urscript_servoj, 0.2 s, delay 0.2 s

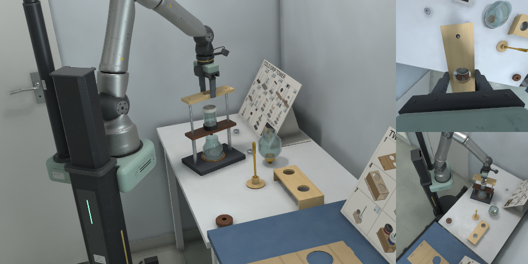R joints 19 13 -10 119 3 48 4, 404 -194 303, -1 0 -100, -57 -82 0, 59. Torso joints 550. Base. Camera -1237 -926 954, 82 40 -41, 40 -91 -9
servoj([0.3330, 0.2317, -0.1735, 2.0842, 0.0498, 0.8375, 0.0652])
rq_move(117)
set_torso([0.550])
set_base([0.000, 0.000, 0.0000])

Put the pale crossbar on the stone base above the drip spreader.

servoj([0.3355, 0.2540, -0.1717, 2.0982, 0.0562, 0.8018, 0.0595])
rq_move(151)
